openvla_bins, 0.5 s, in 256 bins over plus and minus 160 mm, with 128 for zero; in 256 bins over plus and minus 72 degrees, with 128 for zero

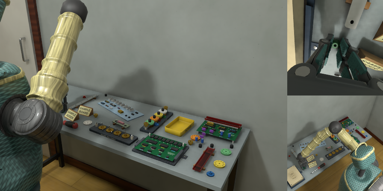R -497 77 1636, 0 92 38, 83 21 -51, 19. Base. Camera 715, 0 -93 -38

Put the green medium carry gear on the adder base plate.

128 131 129 128 128 128 1 128 128 128
